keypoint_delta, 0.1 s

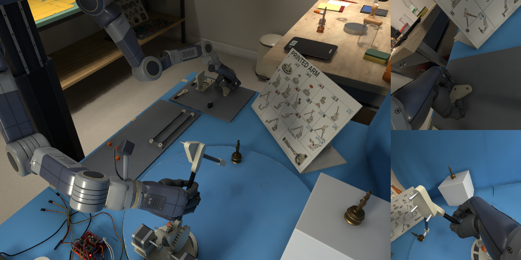R -16 578 475, 46 52 72, 83 3 -55, 4, tips 15 36 124, 21 55 125, 4 56 125, -12 57 121, -27 52 109. L 144 802 1237, 0 100 0, -100 0 -6, 29, tips 16 -17 107, 16 -77 108, 6 -43 74, -10 -40 66, -22 -39 59. Base. Camera 816, 0 65 76, 100 1 0

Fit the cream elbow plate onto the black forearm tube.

R500500500503499498496499502t501515495i500492497m500496499r500496498l500500500 L499509500495500499504499500t500500500i500500500m500500500r500500501l500500500
